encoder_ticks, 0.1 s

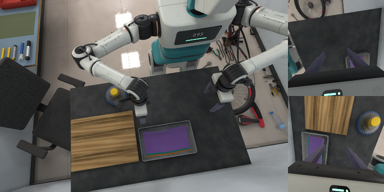R joints 101 66 -85 114 -84 98 -42, 422 -311 151, 9 0 -100, -100 0 -9, 96. L joints 121 19 -108 103 -68 77 -14, 421 41 154, 9 -1 -100, 100 -2 9, 92. Torso joints 370. Base. Camera 604 -306 939, -32 2 -95, 15 99 -3
3199,2803,1077,3340,1096,3167,1570,96,3423,2267,824,3217,1278,2922,1890,92,370,0,0,2048

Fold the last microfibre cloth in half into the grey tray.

3207,2792,1081,3326,1123,3203,1571,128,3421,2290,829,3213,1307,2951,1861,128,370,0,0,2048
